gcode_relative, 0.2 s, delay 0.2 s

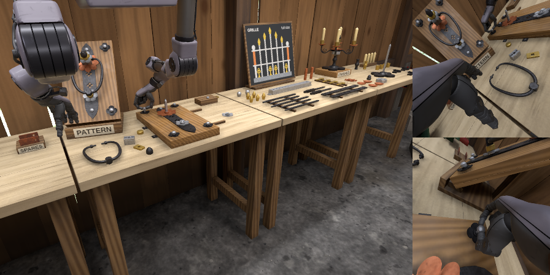R 451 -151 875, 2 8 -100, 50 87 8, 5, tips 14 31 108, 22 57 110, 5 45 63, -12 43 56, -28 40 51. L 160 220 973, 0 0 -100, -88 48 0, 96, tips 15 12 123, 26 -105 124, 5 -106 125, -16 -106 122, -40 -102 103. Base. Camera -822 250 1323, 77 -47 -43, -53 -85 -3

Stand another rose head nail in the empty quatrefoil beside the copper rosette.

T1 G91 G1 X0.0 Y0.0 Z0.0 A0.0 B0.0 C0.0 S0.0
